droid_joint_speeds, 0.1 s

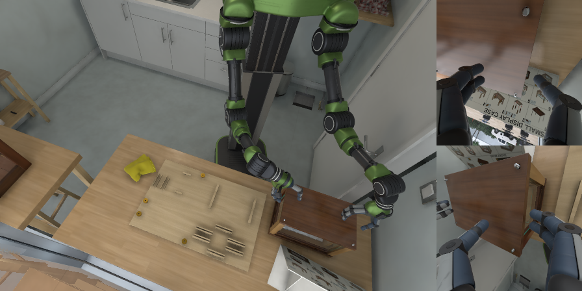R joints -11 28 83 60 -68 112, 701 42 1086, 32 46 -83, -18 -83 -53, 69, tips 0 -44 145, 12 42 147, -12 42 147. L joints 10 51 54 -11 -78 -116, 801 315 1078, 19 -38 -90, 41 87 -28, 85, tips 0 51 146, 12 -50 146, -12 -50 146. Torso joints 716. Base. Camera 1062 -332 2038, -55 5 -83, 1 100 6

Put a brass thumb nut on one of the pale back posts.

[0.00, 0.00, 0.00, 0.00, 0.00, 0.00, 0.45, 0.000, 0.000, 0.000, 0.000, 0.000, 0.000, 0.000, 0.000, 0.000, 0.00, 0.00, 0.00, 0.00, 0.00, 0.00, 0.32, 0.000, 0.000, 0.000, 0.000, 0.000, 0.000, 0.000, 0.000, 0.000, 0.000, 0.000, 0.000, 0.00]
